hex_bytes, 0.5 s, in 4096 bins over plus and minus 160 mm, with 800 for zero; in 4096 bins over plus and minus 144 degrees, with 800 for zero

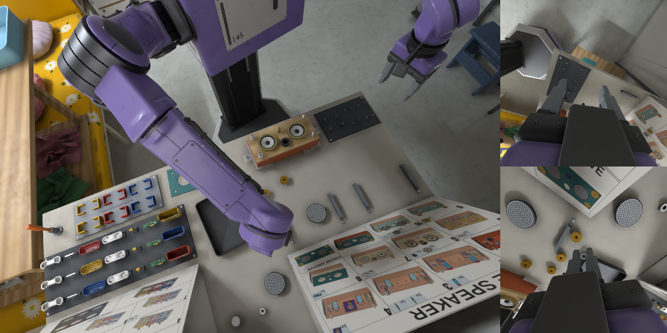R -18 620 59, 1 100 -1, -42 0 -91, 13. L 313 543 415, 0 100 0, 58 0 -81, 63. Base. Camera 685, -10 93 36, 99 11 0

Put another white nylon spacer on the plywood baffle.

80C2236E8800800800FFF800800800800800800548800800800
